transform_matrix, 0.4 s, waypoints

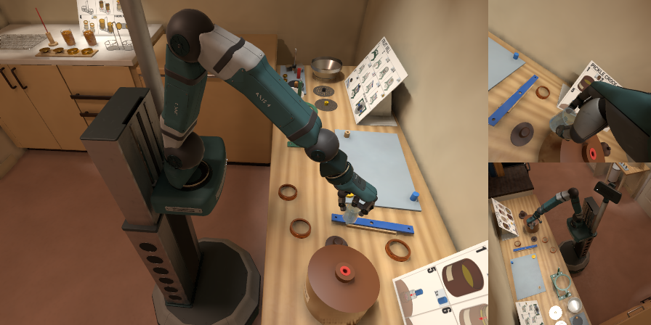R 533 -116 237, -1 1 -100, 96 -28 -1, 18, tips 15 24 124, 15 69 125, 6 45 63. Base. Camera 316 -597 872, -10 71 -70, 99 10 -4
matrix: 0.276 0.961 -0.009 0.533 0.961 -0.275 0.008 -0.116 0.005 -0.011 -1.000 0.237; gripper: 0.018; thumb: 0.015 0.024 0.124; index: 0.015 0.069 0.125; middle: 0.006 0.045 0.063
base: 0.000 0.000 0.000

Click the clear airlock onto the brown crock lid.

matrix: 0.457 0.890 -0.009 0.513 0.890 -0.457 0.003 -0.218 -0.002 -0.009 -1.000 0.247; gripper: 0.003; thumb: 0.016 0.036 0.122; index: 0.017 0.057 0.122; middle: 0.006 0.044 0.063
